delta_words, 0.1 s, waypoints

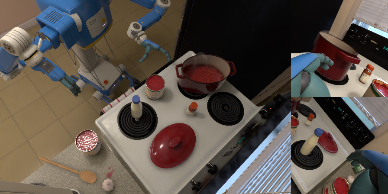R -314 743 418, 0 100 0, 83 0 -56, 96, tips 15 -37 106, 21 130 107, 4 130 108. L 75 951 675, 6 35 -93, -100 5 -5, 96, tips 15 33 109, 21 -127 110, 4 -128 111. Base. Camera 1048, 2 90 44, 100 -2 0

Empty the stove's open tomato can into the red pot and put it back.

R right 0 tipaway 0t500500500i500501500m500500500 L left 8 down 5 near 15 tipnear 4 ccw 2 tipleft 1t500500500i500500500 B499499500
